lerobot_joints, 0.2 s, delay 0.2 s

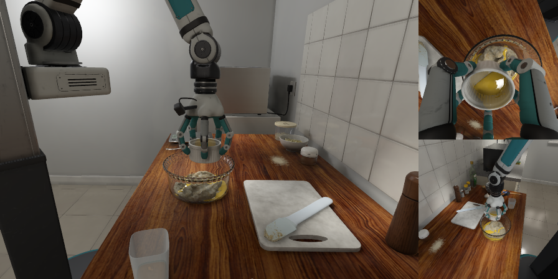R joints 59 33 118 -5 28 -99, 286 -398 145, -3 -3 -100, 71 70 -4, 79, tips 0 -48 146, 46 -16 146, 28 38 146, -28 38 146, -45 -15 146. Torso joints 773. Camera -121 -827 358, 67 68 -30, 71 -70 1
{"j1.pos": 59.0, "j2.pos": 33.4, "j3.pos": 118.0, "j4.pos": -5.2, "j5.pos": 28.1, "j6.pos": -99.2, "grip.pos": 50, "thumb_x.pos": 0.0, "thumb_y.pos": -48.4, "thumb_z.pos": 146.0, "index_x.pos": 45.8, "index_y.pos": -15.6, "index_z.pos": 145.9, "middle_x.pos": 28.3, "middle_y.pos": 38.2, "middle_z.pos": 145.9, "ring_x.pos": -27.9, "ring_y.pos": 37.8, "ring_z.pos": 145.8, "little_x.pos": -45.1, "little_y.pos": -15.4, "little_z.pos": 145.9, "t1.pos": 772.9}

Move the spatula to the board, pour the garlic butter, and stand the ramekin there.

{"j1.pos": 58.3, "j2.pos": 40.5, "j3.pos": 103.6, "j4.pos": -0.1, "j5.pos": 35.8, "j6.pos": -103.0, "grip.pos": 41, "thumb_x.pos": 0.0, "thumb_y.pos": -22.3, "thumb_z.pos": 137.2, "index_x.pos": 9.3, "index_y.pos": -3.3, "index_z.pos": 130.4, "middle_x.pos": 11.3, "middle_y.pos": 5.3, "middle_z.pos": 131.9, "ring_x.pos": -9.2, "ring_y.pos": 7.6, "ring_z.pos": 132.3, "little_x.pos": -9.7, "little_y.pos": -5.5, "little_z.pos": 131.8, "t1.pos": 772.9}
